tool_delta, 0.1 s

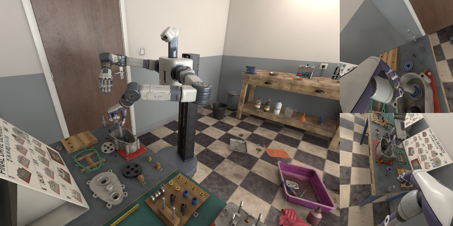R -406 307 1062, 0 100 0, 16 0 -99, 96, tips 15 -12 123, 21 106 124, 4 106 125, -13 107 122, -28 104 102. L -268 406 756, -5 100 -2, 93 4 -35, 5, tips 15 -32 124, 16 -59 126, 7 -45 63, -10 -43 56, -22 -42 51. Base. Camera 1379, 0 41 91, 100 -1 0

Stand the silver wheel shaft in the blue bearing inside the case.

R501500500t500500500i500500500r500500500l500500500 L500502503501497500495t501489496i501511496m500500500r500501501l501500500 B500500500
